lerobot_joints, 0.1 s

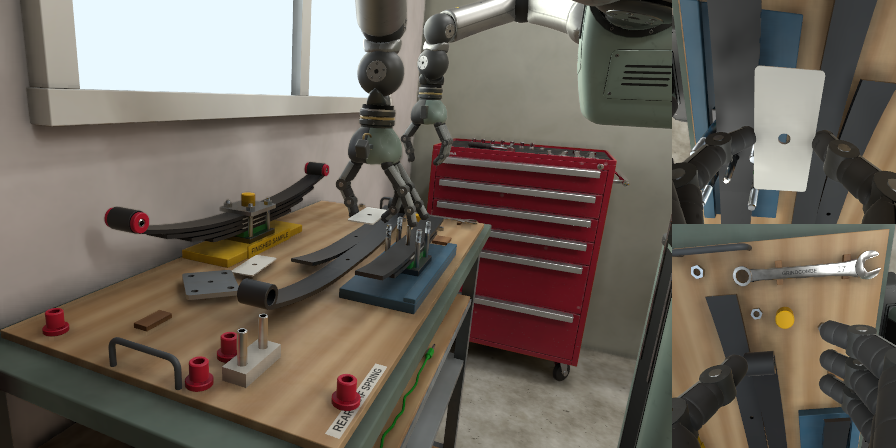R joints 120 54 -129 118 -70 8 -30, 457 -305 190, -1 -1 -100, -100 0 1, 54, tips 0 -37 145, 23 35 147, 0 35 147, -23 35 146. L joints 102 38 -115 122 -71 -1 -7, 431 172 144, 1 1 -100, 100 3 1, 40, tips 0 30 145, 23 -82 143, 0 -28 146, -23 -91 139. Torso joints 806. Base. Camera 150 967 343, 39 -89 -26, -91 -41 5
{"right_j1.pos": 119.5, "right_j2.pos": 53.8, "right_j3.pos": -128.8, "right_j4.pos": 118.2, "right_j5.pos": -70.1, "right_j6.pos": 8.5, "right_j7.pos": -29.8, "right_grip.pos": 43, "right_thumb_x.pos": 0.0, "right_thumb_y.pos": -37.0, "right_thumb_z.pos": 144.8, "right_index_x.pos": 23.0, "right_index_y.pos": 34.9, "right_index_z.pos": 147.0, "right_middle_x.pos": 0.0, "right_middle_y.pos": 34.8, "right_middle_z.pos": 146.5, "right_ring_x.pos": -23.0, "right_ring_y.pos": 34.5, "right_ring_z.pos": 146.5, "left_j1.pos": 102.4, "left_j2.pos": 38.0, "left_j3.pos": -114.6, "left_j4.pos": 121.8, "left_j5.pos": -71.0, "left_j6.pos": -1.1, "left_j7.pos": -6.5, "left_grip.pos": 32, "left_thumb_x.pos": 0.0, "left_thumb_y.pos": 30.1, "left_thumb_z.pos": 144.8, "left_index_x.pos": 23.0, "left_index_y.pos": -81.9, "left_index_z.pos": 142.6, "left_middle_x.pos": 0.0, "left_middle_y.pos": -28.1, "left_middle_z.pos": 146.3, "left_ring_x.pos": -23.0, "left_ring_y.pos": -91.2, "left_ring_z.pos": 138.5, "t1.pos": 805.7, "forward.pos": 0.0, "left.pos": 0.0, "turn_left.pos": 0.0}

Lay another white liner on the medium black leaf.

{"right_j1.pos": 119.8, "right_j2.pos": 53.9, "right_j3.pos": -128.7, "right_j4.pos": 118.2, "right_j5.pos": -70.4, "right_j6.pos": 8.8, "right_j7.pos": -29.8, "right_grip.pos": 43, "right_thumb_x.pos": 0.0, "right_thumb_y.pos": -36.3, "right_thumb_z.pos": 144.8, "right_index_x.pos": 23.0, "right_index_y.pos": 35.3, "right_index_z.pos": 147.0, "right_middle_x.pos": 0.0, "right_middle_y.pos": 35.4, "right_middle_z.pos": 146.6, "right_ring_x.pos": -23.0, "right_ring_y.pos": 35.5, "right_ring_z.pos": 146.5, "left_j1.pos": 102.7, "left_j2.pos": 31.9, "left_j3.pos": -112.7, "left_j4.pos": 125.4, "left_j5.pos": -71.4, "left_j6.pos": -0.8, "left_j7.pos": 2.1, "left_grip.pos": 20, "left_thumb_x.pos": 0.0, "left_thumb_y.pos": 24.7, "left_thumb_z.pos": 143.9, "left_index_x.pos": 23.0, "left_index_y.pos": -82.0, "left_index_z.pos": 142.5, "left_middle_x.pos": 0.0, "left_middle_y.pos": -19.9, "left_middle_z.pos": 144.7, "left_ring_x.pos": -23.0, "left_ring_y.pos": -91.0, "left_ring_z.pos": 138.9, "t1.pos": 803.1, "forward.pos": 0.0, "left.pos": -0.1, "turn_left.pos": 0.0}
